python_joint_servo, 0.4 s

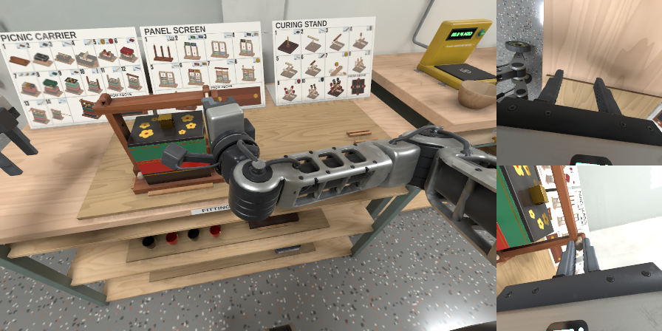R joints 66 26 -87 127 -21 -87 -6, 476 -2 239, 98 22 -1, 1 0 100, 13. L joints 88 56 -83 69 -93 94 -77, 519 410 134, 0 0 -100, 100 0 0, 52. Torso joints 372. Base. Head -10 46. Camera 119 -14 446, 68 -12 -72, -17 -98 0
right.servo_j([1.157, 0.453, -1.524, 2.225, -0.365, -1.520, -0.113])
right.gripper.move(0.013)
left.servo_j([1.535, 0.972, -1.452, 1.203, -1.618, 1.645, -1.343])
left.gripper.move(0.052)
torso.move(0.372)
base.move(0.000, 0.000, 0.000)
head.move(-0.175, 0.803)

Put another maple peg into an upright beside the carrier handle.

right.servo_j([1.163, 0.456, -1.514, 2.196, -0.354, -1.488, -0.108])
right.gripper.move(0.000)
head.move(-0.176, 0.804)
